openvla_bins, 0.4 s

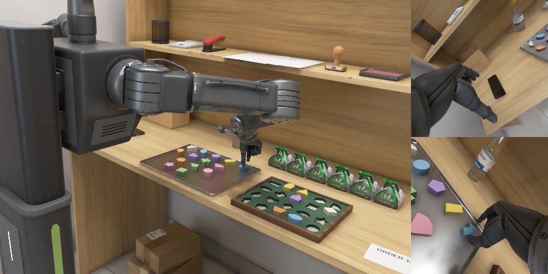R 141 83 1327, -5 94 33, 41 -28 87, 22, tips 13 15 105, 13 63 105, 5 36 62, -8 34 55, -18 33 50. L -404 -233 1427, -5 94 33, -66 22 -72, 81, tips 13 10 103, 18 -89 104, 3 -90 105, -11 -90 102, -24 -88 86. Base. Camera 552, 5 -94 -33

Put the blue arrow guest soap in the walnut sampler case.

127 133 130 128 128 128 51 128 133 128 128 123 128 128 128 128 128 128 128 128 128 128 128 128 128 128 128 128 255 128 128 128 128 128 128 128 128 128 128 128 128 128 128 128 128 128 128
